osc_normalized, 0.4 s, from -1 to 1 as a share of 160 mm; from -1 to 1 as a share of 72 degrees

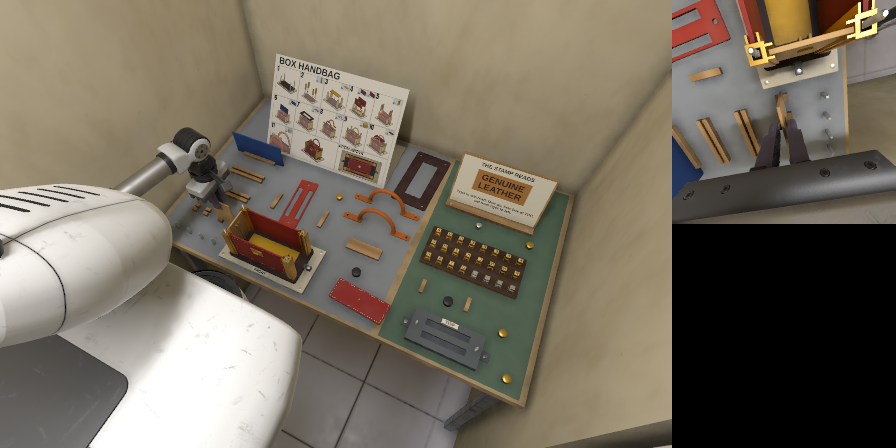R 580 321 100, 0 0 -100, -100 1 0, 12. Base. Camera 142 -304 1007, 47 27 -84, 44 -89 -4

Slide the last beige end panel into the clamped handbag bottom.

[0.000, 0.000, 0.037, 0.000, 0.000, 0.000, 1.00, 0.000, 0.000, 0.000]
